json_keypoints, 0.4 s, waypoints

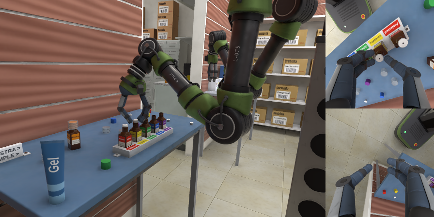R 501 -375 998, -5 5 -100, -70 71 7, 33, tips 0 -25 146, 12 24 146, -12 24 146. L 406 288 890, -3 -7 -100, 46 88 -8, 20, tips 0 19 145, 12 -20 146, -12 -17 145. Base. Camera -155 765 1091, 66 -72 -22, -73 -68 4
{"right": {"points": [506.9, -381.2, 1117.6, 519.7, -393.5, 996.0, 482.5, -356.2, 999.8], "thumb": [0.0, -25.5, 145.7], "index": [11.5, 24.4, 146.4], "middle": [-11.5, 24.4, 146.4]}, "left": {"points": [410.1, 296.2, 1009.6, 415.5, 305.7, 888.5, 396.9, 270.2, 891.5], "thumb": [0.0, 18.6, 144.9], "index": [11.5, -20.1, 145.8], "middle": [-11.5, -17.2, 145.5]}, "base": [0.0, 0.0, 0.000]}

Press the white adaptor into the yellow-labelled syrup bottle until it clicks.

{"right": {"points": [506.7, -381.2, 1117.7, 519.6, -393.6, 996.2, 482.3, -356.2, 999.9], "thumb": [0.0, -25.8, 145.8], "index": [11.5, 24.7, 146.5], "middle": [-11.5, 24.7, 146.5]}, "left": {"points": [410.1, 295.9, 1019.3, 416.5, 307.3, 898.0, 396.0, 268.0, 901.3], "thumb": [0.0, 22.0, 145.3], "index": [11.5, -20.2, 146.8], "middle": [-11.5, -20.0, 145.9]}, "base": [-0.1, 0.0, 0.000]}
